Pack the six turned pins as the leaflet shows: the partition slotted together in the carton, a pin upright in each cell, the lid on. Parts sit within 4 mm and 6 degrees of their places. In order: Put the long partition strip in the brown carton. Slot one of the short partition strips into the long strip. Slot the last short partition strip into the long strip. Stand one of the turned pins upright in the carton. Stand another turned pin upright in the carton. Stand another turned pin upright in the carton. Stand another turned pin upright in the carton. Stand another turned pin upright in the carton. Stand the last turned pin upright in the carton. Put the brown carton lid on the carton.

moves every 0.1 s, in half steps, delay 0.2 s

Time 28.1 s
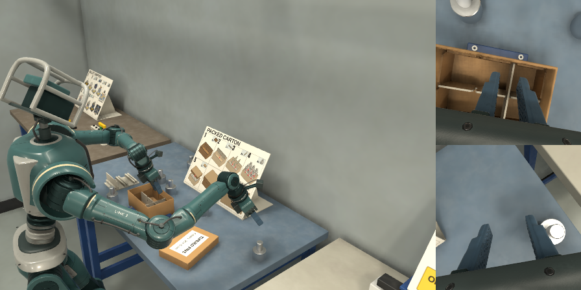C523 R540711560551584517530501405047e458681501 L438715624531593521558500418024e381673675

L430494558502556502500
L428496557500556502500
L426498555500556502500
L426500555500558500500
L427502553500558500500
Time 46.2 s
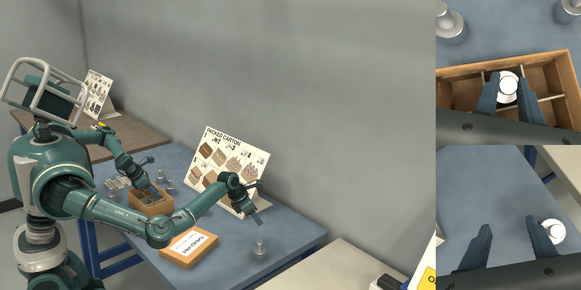C523 R539711560551584516530500405047e458681501 L438724626556581516528500404023e369678682

hold
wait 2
R499500496 L500496500500500500510
R495498481498498502500 L500500500500500500506
R490498460 L500500500
R484500435499494504500 L498490500499500504500
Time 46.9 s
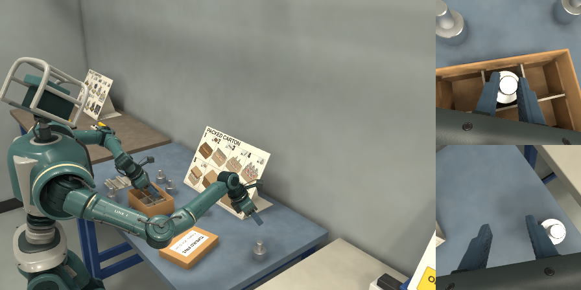C523 R539711560551584517530500405047e458681501 L438723626556581516528500404026e369678682

R479502418499492506500 L498470500
R482500424497494506500 L497438506
R486502447497496504500 L497412520
R492502474 L494408552
L491420584
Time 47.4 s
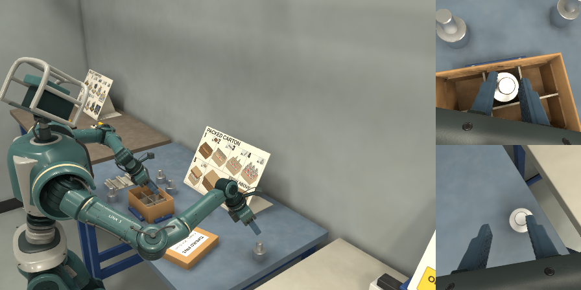C523 R535711544548586517534500406047e454681487 L437717626555582516528500404029e369675682

L489444604e408454540
L488468610
L489488591
L494498564
L497502532
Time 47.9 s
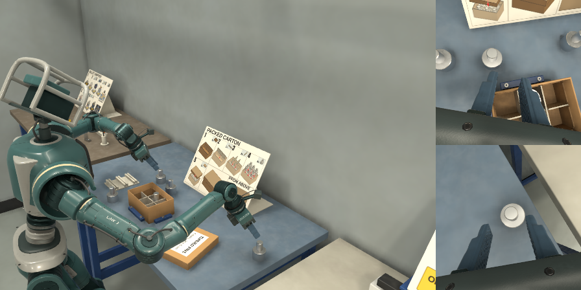C523 R534711541547586517535500406047e453681484 L435699647555582516528500404029e352663691

L500502510502500500500
L500500500
hold
R502502500
R510514502
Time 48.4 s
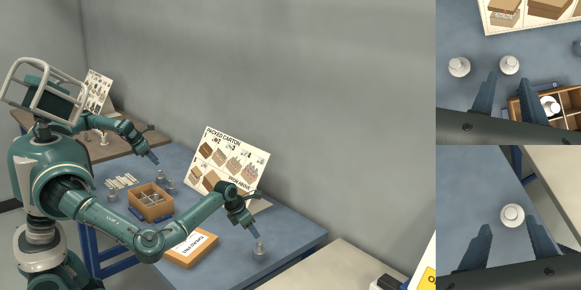C523 R534711541547587517535500406047e453681484 L434698656555582516528500404029e344663692

R520528503
R525548506
R529560509502498500500
R521558507
R512544504
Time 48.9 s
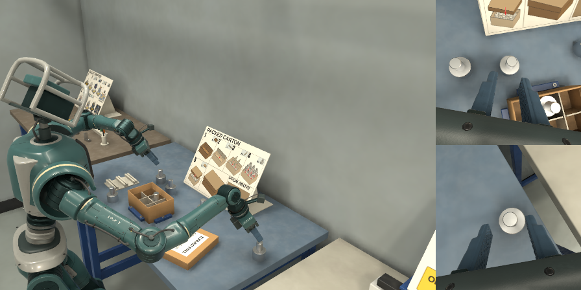C523 R538716541547587517535500406047e454682487 L434698656555582516528500404029e344663692

R504522501
hold
R500500500
hold
R500500500500500500467
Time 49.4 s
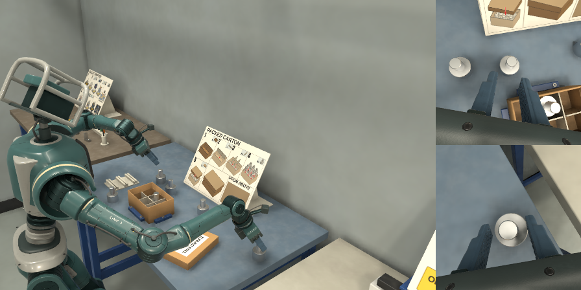C523 R541726542547586518536501407047e454685490 L434698656555582516528500404029e344663692

hold
hold
hold
hold
hold
R500496500
